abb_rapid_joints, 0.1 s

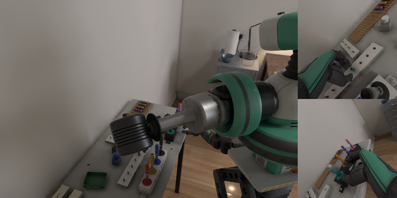R joints 19 13 -78 91 112 49 -5, 378 175 74, 44 87 -21, 89 -45 1, 26, tips 15 26 124, 24 67 125, 6 67 125, -10 40 66, -22 39 59. L joints 86 105 -125 134 15 -58 101, 299 421 67, 0 0 -100, -76 -65 0, 19, tips 15 -30 124, 24 -65 126, 7 -64 125, -10 -40 66, -22 -39 60. Torso joints 294. Base. Camera -469 573 840, 82 -20 -54, -24 -97 0
T_ROB_R: MoveAbsJ [18.6,13.1,-78.2,91.5,112.4,49.4,-5.2], vmax, fine, tool0;
T_ROB_R: g_MoveTo 25.5;
T_ROB_R: Set_thumb [15.2,26.2,124.4];
T_ROB_R: Set_index [23.8,66.7,124.8];
T_ROB_R: Set_middle [6.4,66.8,124.9];
T_ROB_R: Set_ring [-10.2,40.4,65.7];
T_ROB_R: Set_little [-21.7,39.0,59.2];
T_ROB_L: MoveAbsJ [85.8,104.8,-124.8,133.8,15.3,-58.5,101.1], vmax, fine, tool0;
T_ROB_L: g_MoveTo 19.2;
T_ROB_L: Set_thumb [14.9,-30.0,123.9];
T_ROB_L: Set_index [23.7,-64.6,125.7];
T_ROB_L: Set_middle [6.7,-64.0,125.0];
T_ROB_L: Set_ring [-9.9,-40.2,66.0];
T_ROB_L: Set_little [-21.6,-39.3,59.5];
Set_torso [294.0];
Set_base [0.0,0.0,0.0];

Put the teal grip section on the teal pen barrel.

T_ROB_R: MoveAbsJ [19.3,10.5,-77.9,88.7,112.6,48.9,-5.3], vmax, fine, tool0;
T_ROB_R: Set_thumb [15.3,26.0,124.4];
T_ROB_R: Set_index [24.3,67.4,124.9];
T_ROB_R: Set_middle [5.9,67.4,124.9];
T_ROB_R: Set_ring [-10.3,40.2,65.8];
T_ROB_R: Set_little [-21.1,38.8,58.7];
T_ROB_L: MoveAbsJ [85.6,103.3,-125.5,131.7,14.9,-57.3,102.1], vmax, fine, tool0;
T_ROB_L: Set_thumb [14.1,-30.5,124.2];
T_ROB_L: Set_index [23.6,-64.5,125.7];
T_ROB_L: Set_ring [-9.9,-40.2,65.9];
T_ROB_L: Set_little [-21.1,-39.0,59.5];
Set_base [-0.1,0.1,0.0];
